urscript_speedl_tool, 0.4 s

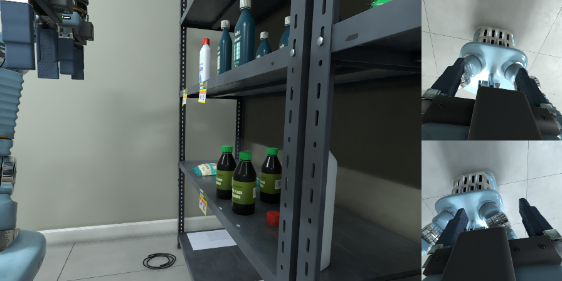R -245 -58 377, 0 100 0, 27 0 -96, 94. L -327 -84 634, 0 100 0, 27 0 -96, 94. Camera 307, 0 11 99, 100 -2 0

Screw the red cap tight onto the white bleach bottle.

speedl(in_tool([0.023, -0.004, 0.017, 0.00, 0.13, 0.04]), a=5) # right
rq_move(0) # right
speedl(in_tool([0.021, -0.004, 0.029, 0.00, 0.13, -0.02]), a=5) # left
rq_move(76) # left
